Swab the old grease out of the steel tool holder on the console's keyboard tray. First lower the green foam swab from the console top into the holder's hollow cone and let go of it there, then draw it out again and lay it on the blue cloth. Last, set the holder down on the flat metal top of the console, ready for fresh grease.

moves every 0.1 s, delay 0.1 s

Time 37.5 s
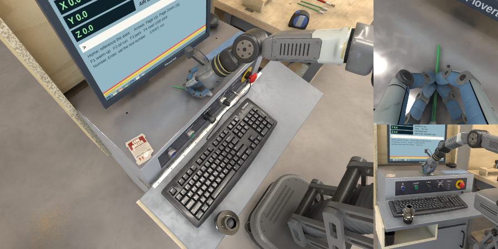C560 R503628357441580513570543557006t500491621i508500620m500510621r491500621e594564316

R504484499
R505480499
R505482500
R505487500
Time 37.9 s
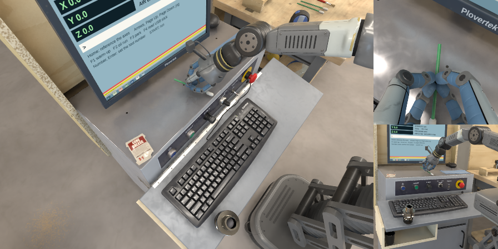C560 R504622357441579513570543557006t500491621i508500620m500510621r492500621e596558316

R503492499i499500499
hold
hold
hold
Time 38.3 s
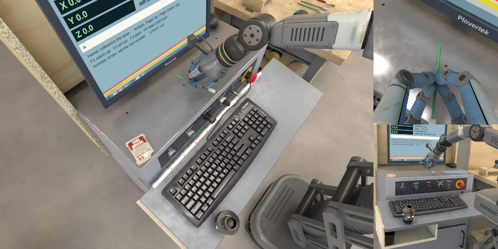C560 R505619357441580513570543557006t500491621i508500620m500510621r492500621e596556316

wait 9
R503497498499498499500
R504496494499495498500
R506494489498492497500
R508492484497489496500
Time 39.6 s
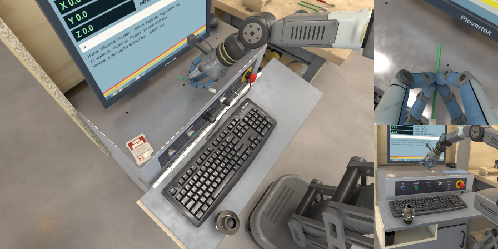C560 R505619356442580510569542559006t500491621i508500620m500510621r492500621e596556316

R510491479496484495500
R512491475495481494500
R513492472494479495500
R514494470493478496500
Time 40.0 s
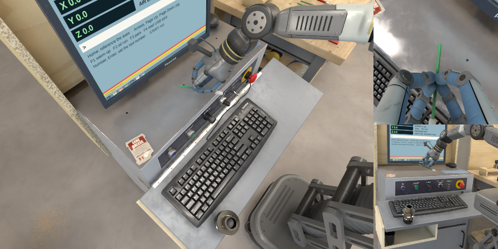C560 R509616345449585491556541572006t500491621i508500620m500510621r492500621e597554316

R514497469492478497500
R514499469492478499500
R514500470492479501500
R514500470491479502500
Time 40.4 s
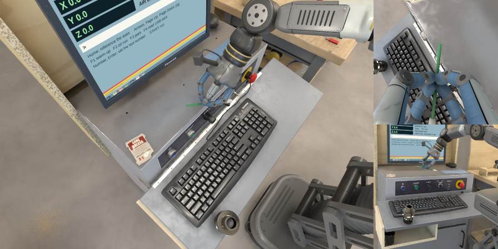C560 R514615333457585469535547581006t500491621i508500620m500510621r492500621e597555316

R513501470491479503500
R512501471490479505500
R512501472489480506500
R511501472489481507500
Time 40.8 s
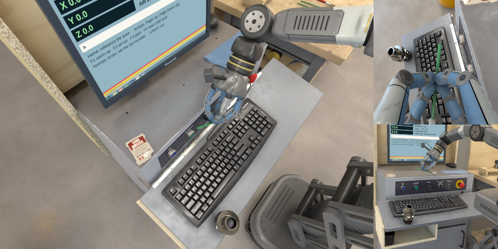C560 R519615319467577446507559580006t500491621i508500620m500510621r492500621e596557316

R510501472489482509500
R510501472489483511500
R510501473488484512500
R510501473488485512500
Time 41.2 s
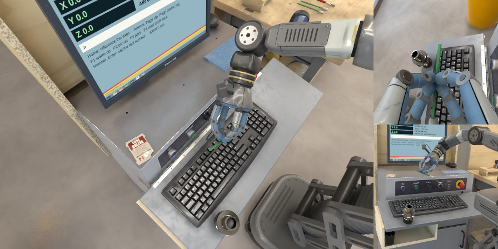C560 R523616307475563427478570568006t500491621i508500620m500510621r492500621e595561316

R510501473488486513500
R511502472487487514500
R511503472487488516500
R511503472487489516500
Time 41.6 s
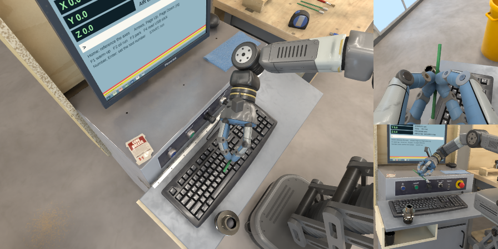C560 R527617295482544412451574547006t500491621i508500620m500510621r492500621e593565315

R512505473487491517500
R511507474487492517500
R510509475487494518500
R511512475487495519500
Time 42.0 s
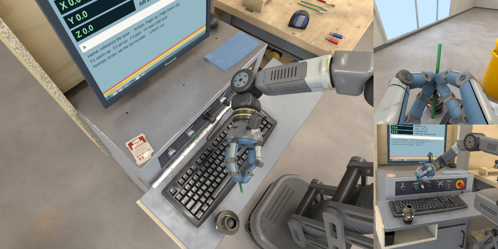C560 R531619282487522403429566525006t500491621i508500620m500510621r492500621e591570312

R511513475487496518500
R509513477487497517500
R508511481489498515500
R507509485492499513500
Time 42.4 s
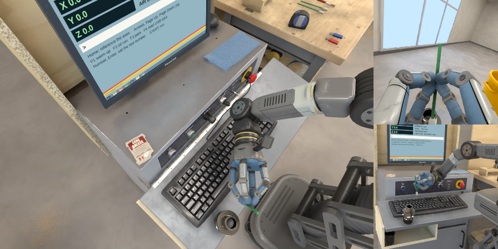C560 R535625271490497401411545507006t500491621i508500620m500510621r492500621e589583307

R506505489494500509500
R504503494496500505500
R502501497
R502499499
